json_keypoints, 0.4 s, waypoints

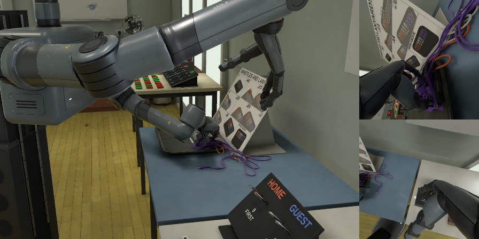R 589 -138 385, -62 24 -75, 78 15 -61, 96, tips 17 -13 122, 29 106 123, 6 107 125, -18 107 121. L 434 421 35, -30 50 -81, -66 -72 -20, 38, tips 16 -10 123, 27 -84 125, 6 -44 70, -13 -41 62. Base. Camera 597 -975 558, -18 94 -30, 98 18 -1
{"right": {"points": [663.7, -166.3, 474.5, 543.6, -146.4, 420.3, 634.2, -129.4, 349.9], "thumb": [16.8, -12.7, 121.9], "index": [29.1, 106.0, 123.5], "middle": [5.6, 106.9, 124.6], "ring": [-18.0, 106.8, 121.1]}, "left": {"points": [470.2, 360.5, 132.6, 415.1, 399.9, 29.4, 453.5, 441.6, 41.0], "thumb": [16.2, -9.8, 123.4], "index": [26.9, -84.2, 125.2], "middle": [5.6, -44.0, 69.6], "ring": [-13.3, -41.1, 61.8]}, "base": [0.0, 0.0, 0.000]}

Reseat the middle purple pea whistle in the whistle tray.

{"right": {"points": [663.7, -166.0, 475.2, 543.8, -145.9, 420.6, 634.6, -129.2, 350.4], "thumb": [16.8, -12.6, 122.0], "index": [29.1, 105.9, 123.5]}, "left": {"points": [468.2, 360.4, 130.3, 414.2, 401.1, 27.5, 449.9, 439.9, 38.3], "thumb": [17.1, -11.7, 123.4], "index": [27.0, -80.8, 125.2], "middle": [5.6, -44.0, 68.7], "ring": [-13.1, -40.7, 62.1]}, "base": [0.1, 0.0, 0.000]}
